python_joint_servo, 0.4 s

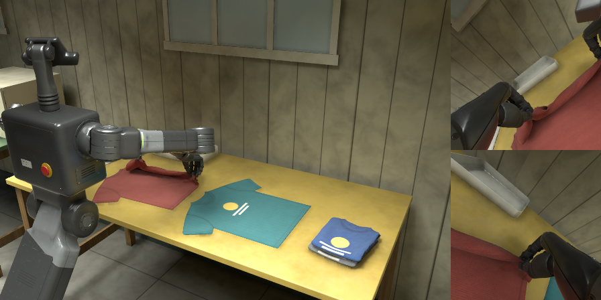R joints 79 30 -107 88 -146 54 -95, 573 -120 49, 8 0 -100, 100 0 8, 0, tips 16 39 125, 23 52 126, 8 51 126, -12 47 122, -27 49 109. L joints 36 35 -56 115 0 -75 63, 502 129 105, 33 0 -94, -94 -1 -33, 0, tips 14 -40 125, 22 -49 125, 5 -50 126, -13 -47 122, -28 -49 110. Torso joints 338. Base. Camera -828 -1163 905, 78 48 -39, 52 -86 -2
right.servo_j([1.385, 0.523, -1.864, 1.535, -2.549, 0.951, -1.659])
right.gripper.move(0.000)
right.move_thumb(0.016, 0.039, 0.125)
right.move_index(0.023, 0.052, 0.126)
right.move_middle(0.008, 0.051, 0.126)
right.move_ring(-0.012, 0.047, 0.122)
right.move_little(-0.027, 0.049, 0.109)
left.servo_j([0.632, 0.615, -0.976, 2.015, 0.005, -1.315, 1.098])
left.gripper.move(0.000)
left.move_thumb(0.014, -0.040, 0.125)
left.move_index(0.022, -0.049, 0.125)
left.move_middle(0.005, -0.050, 0.126)
left.move_ring(-0.013, -0.047, 0.122)
left.move_little(-0.028, -0.049, 0.110)
torso.move(0.338)
base.move(0.000, 0.000, 0.000)

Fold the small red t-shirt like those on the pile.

right.servo_j([1.374, 0.550, -1.866, 1.606, -2.622, 0.989, -1.603])
right.move_thumb(0.021, 0.084, 0.098)
right.move_index(0.018, 0.025, 0.112)
right.move_middle(0.005, 0.038, 0.119)
left.servo_j([0.497, 0.650, -1.014, 2.086, -0.200, -1.279, 1.188])
left.move_thumb(0.021, -0.085, 0.099)
left.move_index(0.017, -0.024, 0.111)
left.move_middle(0.005, -0.036, 0.119)
